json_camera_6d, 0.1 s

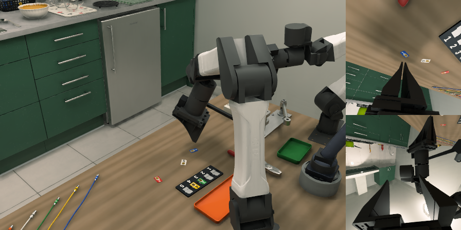R 191 -119 1035, -98 16 -9, 18 75 -64, 75. L 70 72 1040, -32 74 59, -35 48 -80, 5. Camera 630, 0 -87 -50
{"right": {"position": [0.191, -0.119, 1.035], "rotation": [0.035, 0.641, 0.767, 0.179, 0.751, -0.636], "gripper": 0.075}, "left": {"position": [0.070, 0.072, 1.040], "rotation": [0.879, 0.465, -0.107, -0.354, 0.485, -0.800], "gripper": 0.005}}

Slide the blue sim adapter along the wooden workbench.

{"right": {"position": [0.190, -0.138, 1.067], "rotation": [0.071, 0.645, 0.761, 0.072, 0.758, -0.649], "gripper": 0.075}, "left": {"position": [0.070, 0.078, 1.051], "rotation": [0.894, 0.440, -0.085, -0.317, 0.486, -0.815], "gripper": 0.005}}
